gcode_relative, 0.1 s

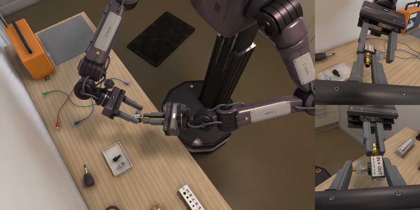R 523 125 174, -56 72 -40, 69 68 25, 54. L 506 162 183, 73 -64 -25, -67 -74 -5, 13. Camera 709 526 1088, -26 -38 -89, -83 56 1

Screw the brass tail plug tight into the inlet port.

T1 G91 G1 X0.0 Y0.0 Z0.0 A0.0 B0.0 C0.0 S44.6
T2 G91 G1 X0.0 Y0.0 Z0.0 A0.0 B0.0 C0.0 S27.7
